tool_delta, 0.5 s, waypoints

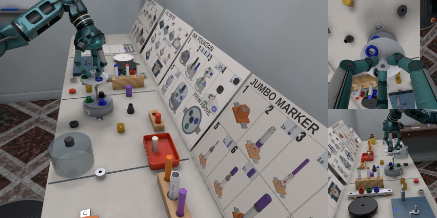R -235 357 765, 0 100 -1, -88 0 47, 18, tips 0 -16 152, 16 9 152, -16 9 152. Camera 1361, 2 55 83, 100 -4 0

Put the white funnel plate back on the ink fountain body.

R494505510499500500485t500526485i468481476m530483477
